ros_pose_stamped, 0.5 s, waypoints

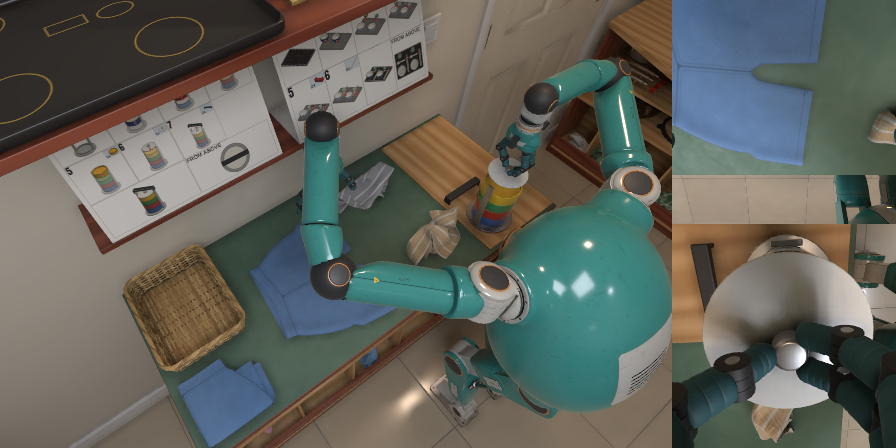R 332 -126 235, 1 -1 -100, -100 -5 -1, 10, tips 0 -13 143, 12 15 146, -12 15 146. L 484 367 288, -1 0 -100, 0 -100 0, 126, tips 0 75 145, 12 -74 147, -12 -74 147. Base. Camera -90 689 1148, 48 -29 -83, -55 -84 -3
right_pose: {position: {x: 0.3324, y: -0.1264, z: 0.2352}, orientation: {x: -0.724, y: 0.690, z: -0.005, w: 0.000}}
right_gripper: {position: 0.0104}
right_thumb: {thumb_x: 0.0000, thumb_y: -0.0129, thumb_z: 0.1427}
right_index: {index_x: 0.0115, index_y: 0.0147, index_z: 0.1455}
right_middle: {middle_x: -0.0115, middle_y: 0.0146, middle_z: 0.1455}
left_pose: {position: {x: 0.4842, y: 0.3674, z: 0.2876}, orientation: {x: 1.000, y: 0.000, z: -0.004, w: 0.001}}
left_gripper: {position: 0.1261}
left_thumb: {thumb_x: 0.0000, thumb_y: 0.0751, thumb_z: 0.1454}
left_index: {index_x: 0.0115, index_y: -0.0741, index_z: 0.1465}
left_middle: {middle_x: -0.0115, middle_y: -0.0741, middle_z: 0.1465}
base: {forward: 0.0000, left: 0.0000, turn_left: 0.000}

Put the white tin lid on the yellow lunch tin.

right_pose: {position: {x: 0.3308, y: -0.1264, z: 0.2025}, orientation: {x: -0.724, y: 0.690, z: -0.005, w: 0.000}}
right_gripper: {position: 0.0000}
right_thumb: {thumb_x: 0.0000, thumb_y: 0.0013, thumb_z: 0.1362}
right_index: {index_x: 0.0115, index_y: 0.0022, index_z: 0.1409}
right_middle: {middle_x: -0.0115, middle_y: 0.0021, middle_z: 0.1408}
left_pose: {position: {x: 0.4843, y: 0.3676, z: 0.2877}, orientation: {x: 1.000, y: 0.000, z: -0.004, w: 0.001}}
base: {forward: -0.0002, left: 0.0001, turn_left: 0.000}
